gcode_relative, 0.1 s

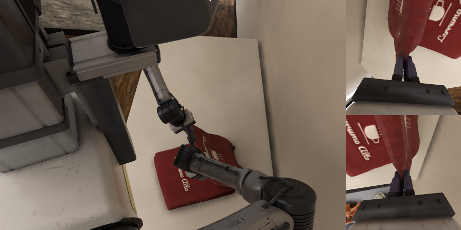R 349 46 1052, 46 -2 -89, 89 -3 46, 7. L 357 243 1052, 46 -2 -89, -89 3 -46, 7. Base. Camera 139 -246 1905, 17 55 -82, 95 -32 -3

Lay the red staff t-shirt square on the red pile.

T1 G91 G1 X-4.3 Y0.3 Z-3.6 A-0.1 B-0.8 C0.2 S5.8
T2 G91 G1 X-4.4 Y0.5 Z-3.2 A-0.1 B-0.7 C0.0 S6.0
